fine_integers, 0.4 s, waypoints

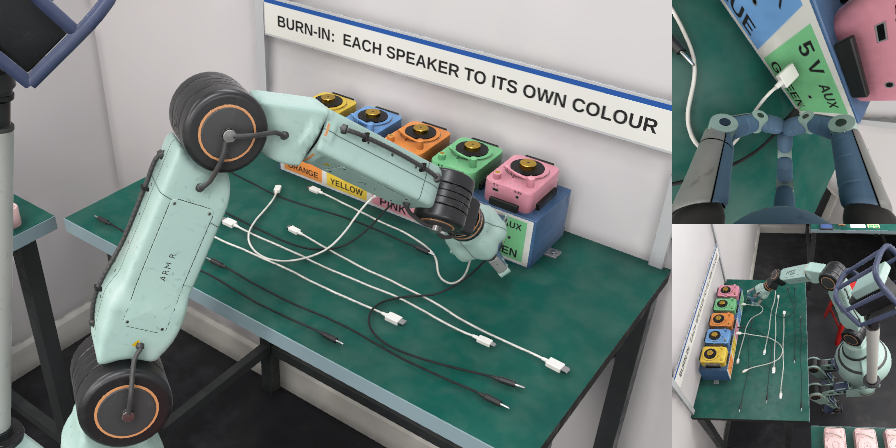R 574 -236 44, 69 -3 -72, 30 -90 32, 1, tips 0 -9 133, 6 3 131, -8 6 133. Base. Camera -481 -704 828, 67 50 -54, 60 -80 1
57421,-23621,4408,26804,6126,10599,57,0,-871,13285,551,338,13077,-782,572,13305,0,0,0

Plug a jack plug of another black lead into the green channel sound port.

58054,-23513,4819,26804,6125,10601,0,0,-465,12981,249,137,12871,-277,173,12902,-6,0,-1
